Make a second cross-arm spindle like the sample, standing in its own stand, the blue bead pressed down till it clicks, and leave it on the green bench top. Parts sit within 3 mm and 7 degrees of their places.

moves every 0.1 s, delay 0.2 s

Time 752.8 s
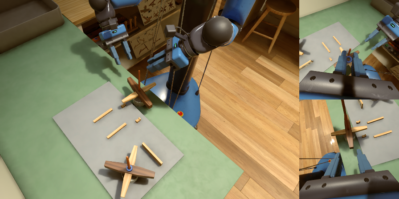C557 R481646391537577448418500443042e500621488 L505622363426567506508500600017e584622419

L480502503
L477504503
L482507502
L490512501
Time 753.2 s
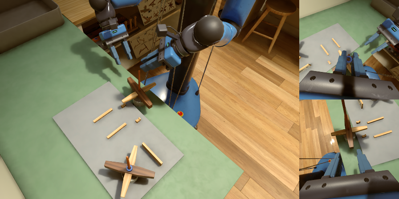C557 R481646392536577448418500443042e500621488 L498622365426567506508500600017e583622418

L497519501
L500527502
L501535502
L501540502
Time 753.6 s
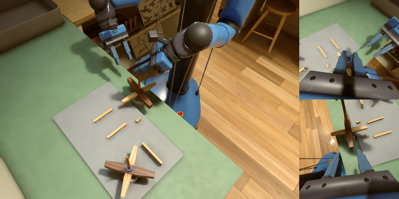C557 R481646391537577448418500443042e500621488 L494629365426567506509500600017e583622418

L501541502
L500539501
L500533501
L501526501
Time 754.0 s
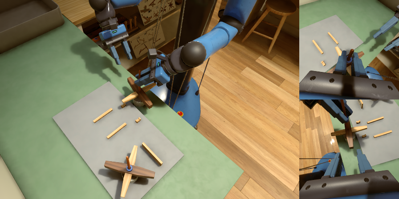C557 R481646392536577448418500443042e500621488 L494644366426567507509500600017e587621423

L501519501
L500514501
L501511501
L502514501
